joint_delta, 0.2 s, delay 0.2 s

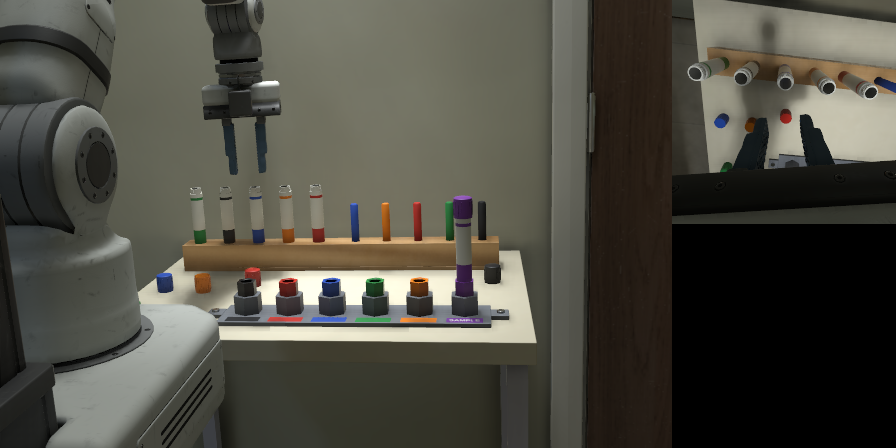R joints 4 27 102 -1 51 -15, 583 -39 170, 0 -1 -100, 19 -98 1, 31. Torso joints 536. Base. Camera -590 -374 353, 96 17 -23, 16 -99 -5

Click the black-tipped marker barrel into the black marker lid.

R451542433505525656500 B500500500
